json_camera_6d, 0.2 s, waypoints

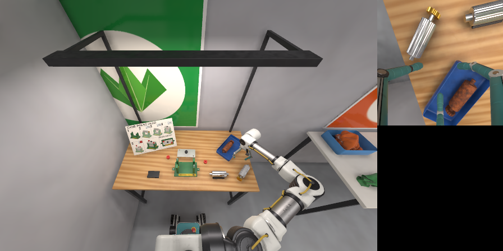R 438 256 1076, 1 65 76, -73 -51 45, 88, tips 0 -51 200, 43 25 199, -43 25 199. Base. Camera 1110, -1 -66 -76
{"arm": {"position": [0.438, 0.256, 1.076], "rotation": [-0.680, 0.563, -0.469, -0.733, -0.513, 0.447], "gripper": 0.088, "thumb": [0.000, -0.051, 0.200], "index": [0.043, 0.025, 0.199], "middle": [-0.043, 0.025, 0.199]}, "base": [0.000, 0.000, 0.000]}

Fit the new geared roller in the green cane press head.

{"arm": {"position": [0.461, 0.315, 1.044], "rotation": [-0.676, 0.562, -0.477, -0.737, -0.506, 0.448], "gripper": 0.088, "thumb": [0.000, -0.051, 0.200], "index": [0.043, 0.026, 0.199], "middle": [-0.043, 0.025, 0.199]}, "base": [0.000, 0.000, 0.000]}
